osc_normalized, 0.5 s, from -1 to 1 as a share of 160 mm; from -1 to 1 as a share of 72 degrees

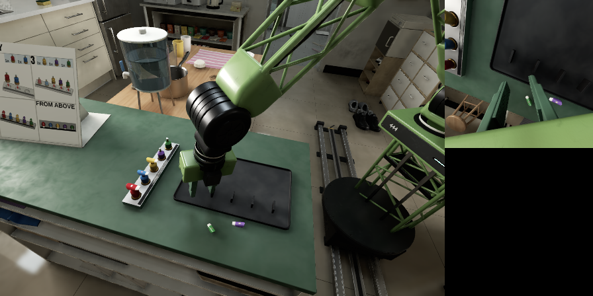R 996 123 51, 13 -7 -99, -98 -13 -12, 38. Base. Camera 1033 428 497, -19 -70 -69, -97 23 4

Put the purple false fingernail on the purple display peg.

[-0.439, 0.442, -0.144, 0.068, 0.068, -0.375, 0.28, 0.000, 0.000, 0.000]
